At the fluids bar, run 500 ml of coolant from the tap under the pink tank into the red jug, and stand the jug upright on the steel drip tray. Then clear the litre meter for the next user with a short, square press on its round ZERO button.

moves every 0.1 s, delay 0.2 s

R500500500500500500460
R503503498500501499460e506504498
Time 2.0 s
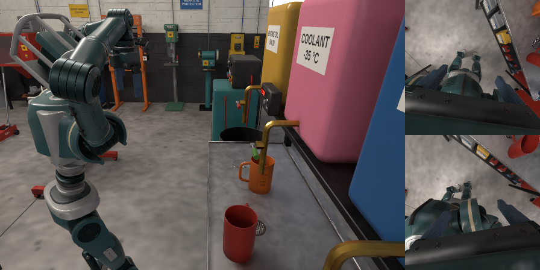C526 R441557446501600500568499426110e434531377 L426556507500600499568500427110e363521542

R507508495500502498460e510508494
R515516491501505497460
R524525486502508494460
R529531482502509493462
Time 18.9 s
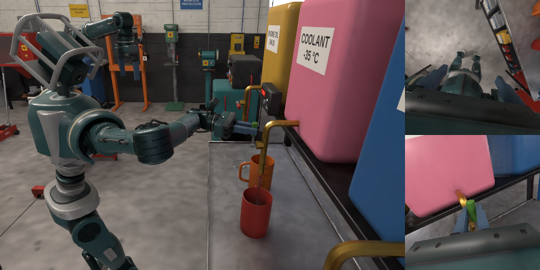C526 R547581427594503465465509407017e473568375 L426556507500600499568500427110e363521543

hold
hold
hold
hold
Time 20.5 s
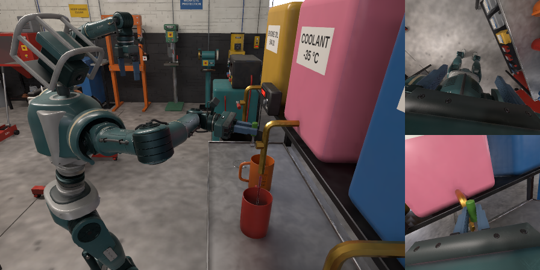C526 R547581427594503465465509407017e473568375 L426556507500600499568500427110e363521543

hold
hold
hold
hold
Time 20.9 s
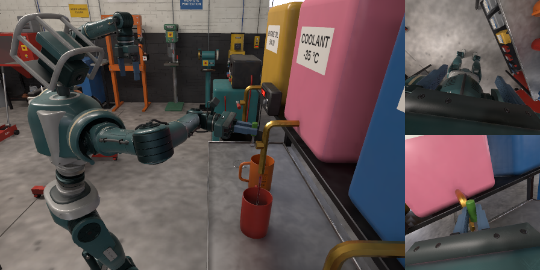C526 R547581427594503465465509407017e473568375 L426556507500600499568500427110e363521543

hold
hold
hold
hold
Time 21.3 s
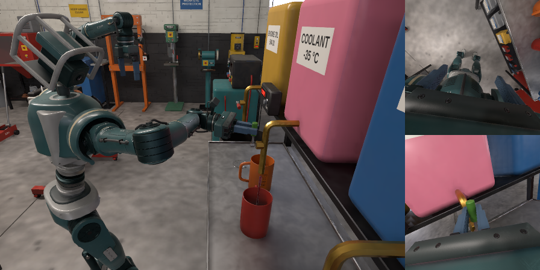C526 R547581427594503465465509407017e473568375 L426556507500600499568500427110e363521543

hold
hold
hold
hold
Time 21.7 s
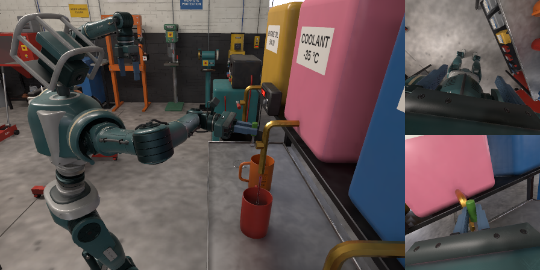C526 R547581427594503465465509407017e473568375 L426556507500600499568500427110e363521543

hold
hold
hold
hold
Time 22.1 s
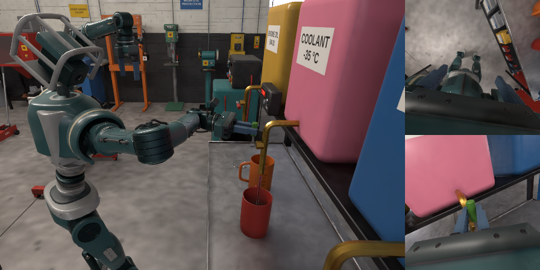C526 R547581427594503465465509407017e473568375 L426556507500600499568500427110e363521543

hold
hold
hold
hold
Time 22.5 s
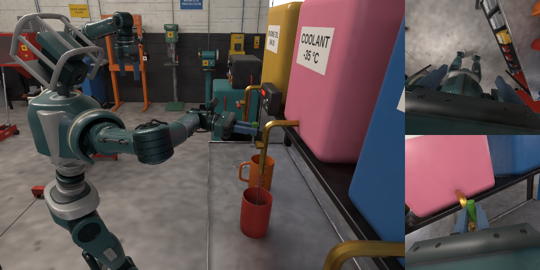C526 R547581427594503465465509407017e473568375 L426556507500600499568500427110e363521543

hold
hold
hold
R501497498500500500500
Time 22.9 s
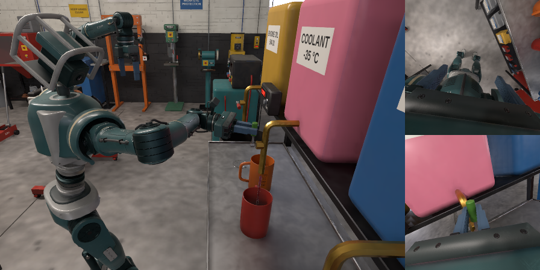C526 R547581427594503465465509407017e473568375 L426556507500600499568500427110e363521543

R500498495507500499500e495493498
R500499491514500499500e490488496
R500500488518501499500e488489493
R500501488519501499500e488496490
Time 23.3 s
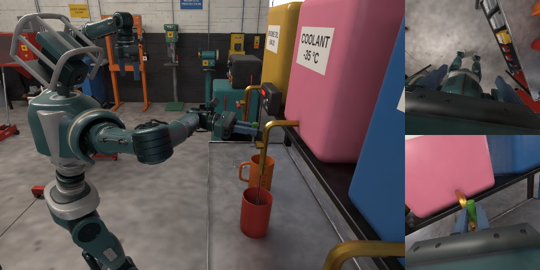C526 R547581427594504466465511407017e472567375 L426556507500600499568500427110e363521543

R500502488519501499500
R500503488519501498500
R500504489519501498500
R500504489519501499500
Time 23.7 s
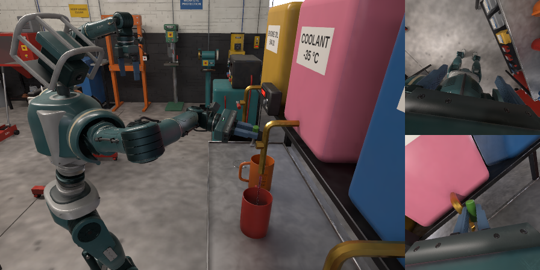C526 R547582423594513468466538414017e467565371 L426556507500600499568500427110e363521543

R500505489519501499500
R500506490520501499500
R500506491520501499500
R500507491519501499500
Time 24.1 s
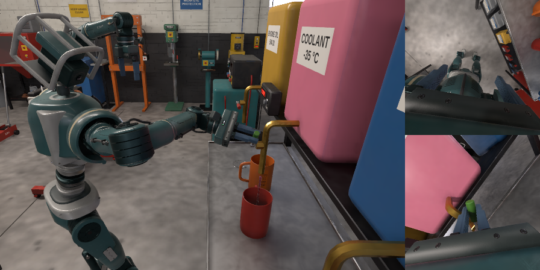C526 R547584419594520473466561428017e462564367 L426556507500600499568500427110e363521543

R500508492519501499500
R500508492520502499500
R500509493520502499500
R500510494520501499500
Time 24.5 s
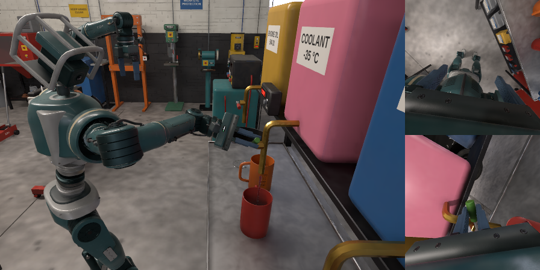C526 R547588417594526479467578447017e457564364 L426556507500600499568500427110e363521543

R500510495520501499500
R500510495520501499500e491507494
R500511496520502499500e492514491
R501511497520502499500
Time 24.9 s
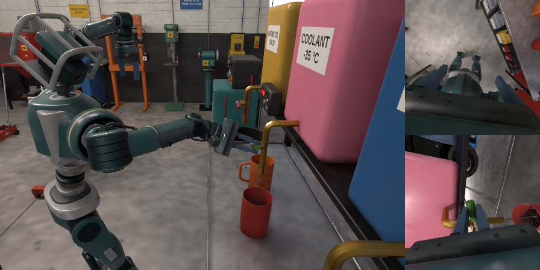C526 R547591415595529487468590471017e452564361 L426556507500600499568500427110e363521543

R501511498520501500500
R501510499518501500500
R501507499512501500500
hold
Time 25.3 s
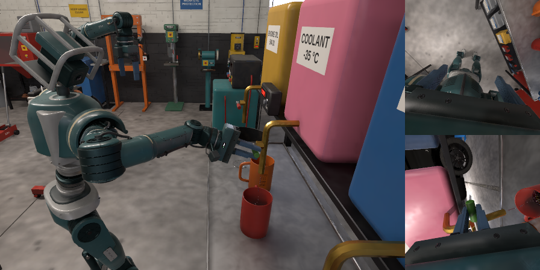C526 R546596414595530496469595499017e448569358 L426556507500600499568500427110e363521543

hold
R501504499503501502520
hold
R500503500
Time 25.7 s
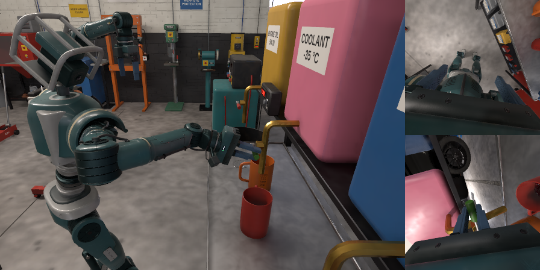C526 R546596414596529498471595506018e447570358 L426556507500600499568500427110e363521543

hold
R498500500
R494498500
R489496501500500500500
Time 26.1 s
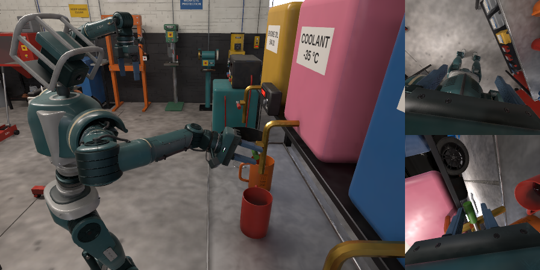C526 R547598414595531498469595508038e447570358 L426556507500600499568500427110e363521543

R481492504499500499500
R476489509497500499500
R481488521492499497500
R490488532488498496500
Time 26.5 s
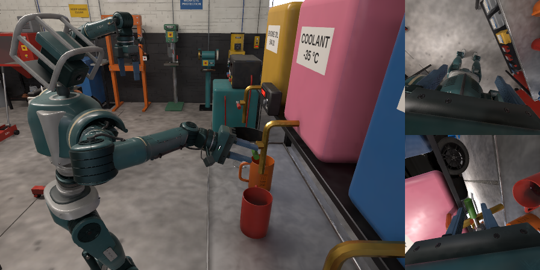C526 R542596415595530498470595508038e444568357 L426556507500600500568500427110e363521543

R498488540486498495500
R502488544484498494500
R503488546484498494500
R504489543485498495500
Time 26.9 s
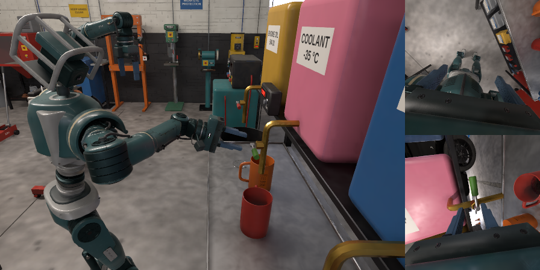C526 R536590427597524496475597492038e455571361 L426556507500600500568500427110e363521543

R503494525491499497500
R501499508497500499500
R499499500
hold
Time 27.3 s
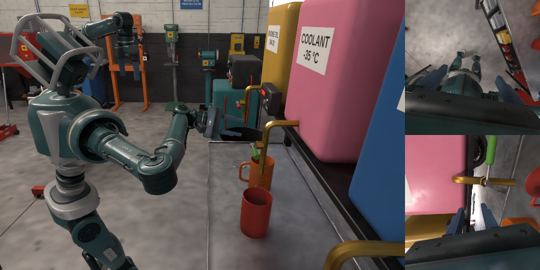C526 R538586443598517494482594473038e475588373 L426556507500600500568500426110e363521542

hold
hold
R500500499
R500500498e499498499
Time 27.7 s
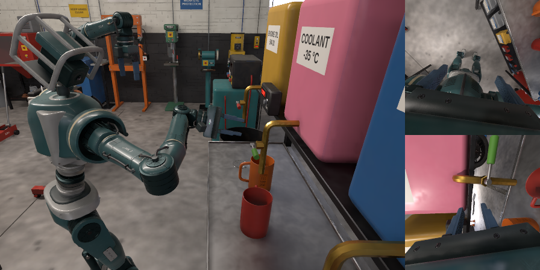C526 R538586444598517494482594472038e475588374 L426556507500600500568500427110e363521543

Re499498499
Re500499500
Re500499500
R500500499e500499500
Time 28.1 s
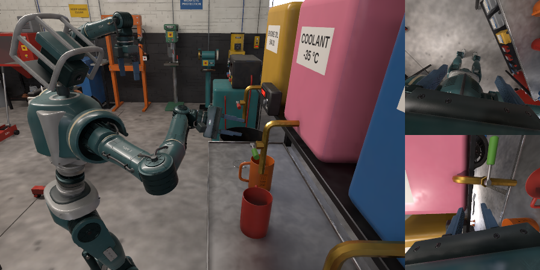C526 R538586443598517494482594472038e475587373 L426556507500600499568500427110e363521543

R500499499e493456498
Re483411504 Le500499499
R499503504500499499500e481405511
Re485409523
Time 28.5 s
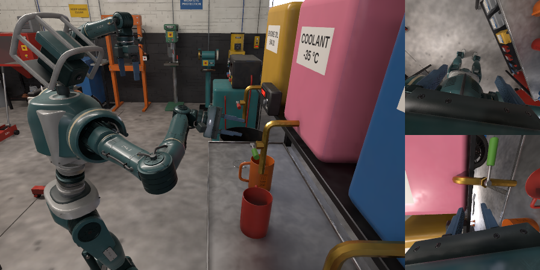C526 R538585442598517493482594472038e474584372 L426556507500600499568500427110e363519543

R498496518499497500462e488422529
R503497520496499499500e501457531
R511492528491499497500e513474539
R515490540488499496500e518474551
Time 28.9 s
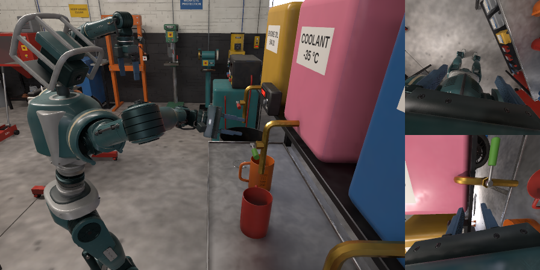C526 R538585444599516494483594471038e468553378 L426556507500600499568500427110e363521542

R517488547487498496500
R517488548487498496500
R517488546488498496500e515497546
R517489544488498496500e519512535
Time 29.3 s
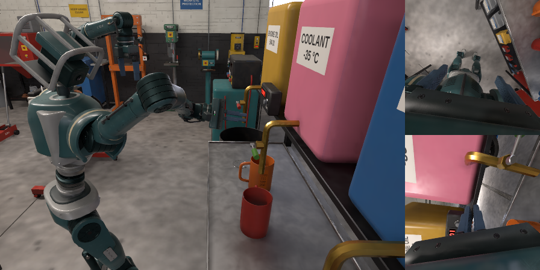C526 R543582458599511493487590459007e474542399 L426556507500600500568500427110e363521542

R518490542488499496500e518515531
R514491533490499496500e512511525
R509492522493499497500e508509516
R505495510e505507506
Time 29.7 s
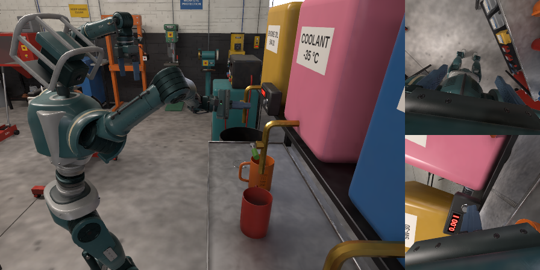C526 R551577481600503494494581441000e482544418 L426556507500600500568500427110e363521542

hold
hold
R500500500
hold
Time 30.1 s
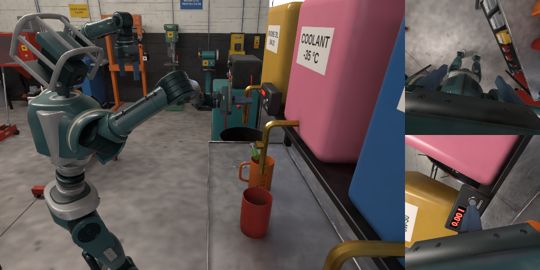C526 R554575488600501495496577436000e484546422 L426556507500600500568500427110e363521542

R503500500
R507500500
R512502501499500500500
R517503502
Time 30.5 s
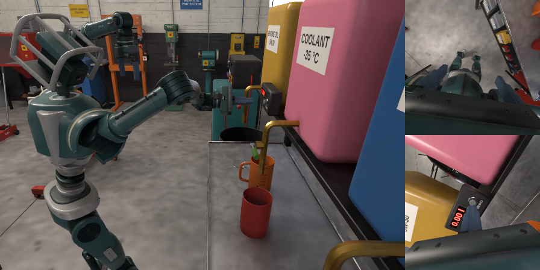C526 R554575488600500495497577436000e484546422 L426556507500600499568500427110e363521542

R519503502
R518502501
R516501500
R514500500
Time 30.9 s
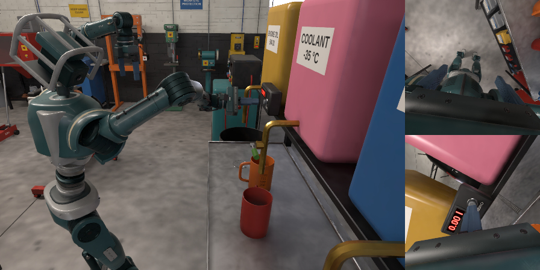C526 R561576489600500495497577436000e485548424 L426556507500600499568500427110e363521542

R509500500
R502500500
R495500500
R487500501500500500540
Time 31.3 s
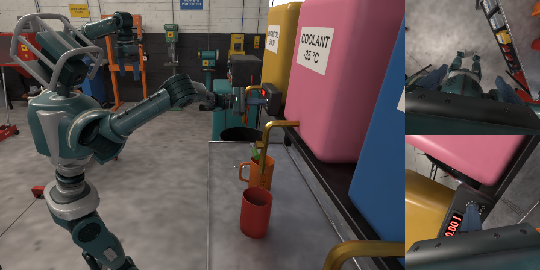C526 R567576489600500495497577436000e486549426 L426556507500600500568500427110e363521542

R483500501500500500540
R481499501500500499540
R474500501500500499540e498497496
R463500502500500500540e497495496
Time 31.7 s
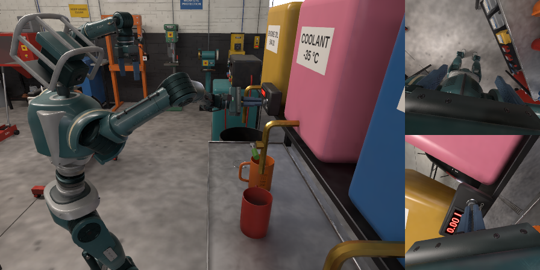C526 R562577489600501495497576436011e485548425 L426556507500600499568500427110e363521542

R455499502501500500540
R453499502501500500540
R459500502500500500540
R472500502500501500540
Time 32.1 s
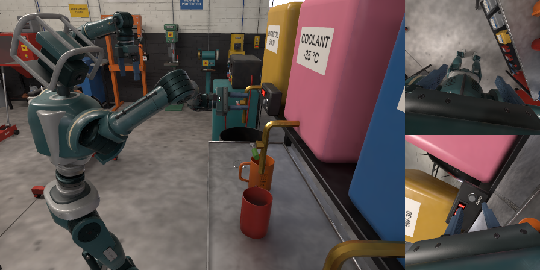C526 R547576489600500496498577436047e484545424 L426556507500600499568500427110e363520542

R486500501500501500540
R495500500500500500536
hold
hold
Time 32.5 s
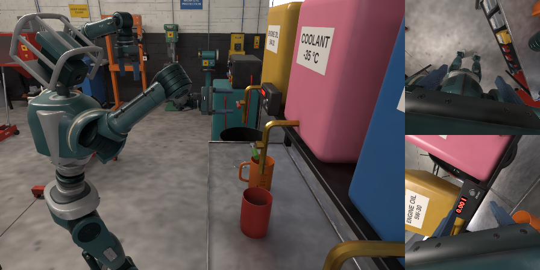C526 R534576490600500496497577436078e482542425 L426556507500600499568500427110e363521542

hold
hold
hold
hold
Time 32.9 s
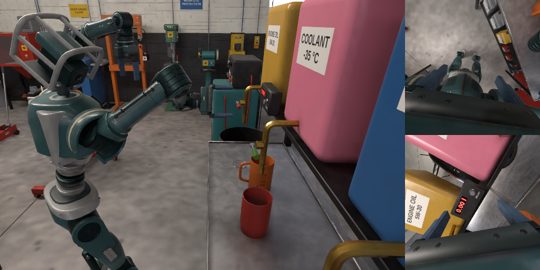C526 R534576490600500496498577436110e481542425 L426556507500600499568500427110e363521542

hold
hold
hold
hold
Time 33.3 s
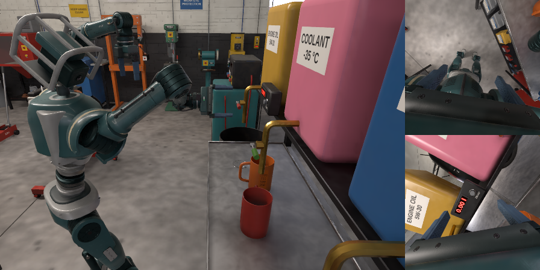C526 R534576490600500496497577436110e481542425 L426556507500600499568500427110e363520542

hold
hold
hold
hold
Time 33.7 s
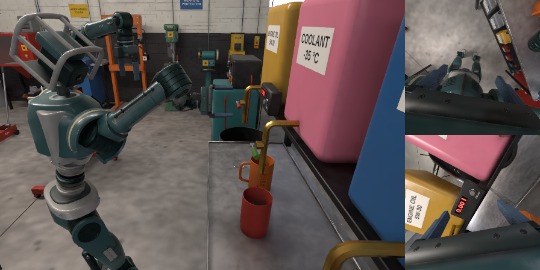C526 R534576490600500496497577436110e481542425 L426556507500600499568500427110e363520542

hold
hold
hold
hold
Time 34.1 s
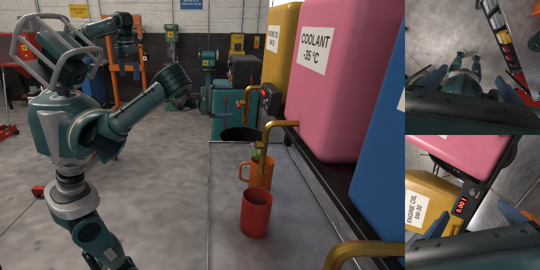C526 R534576490600500496497577436110e481542425 L426556507500600499568500427110e363521542

done
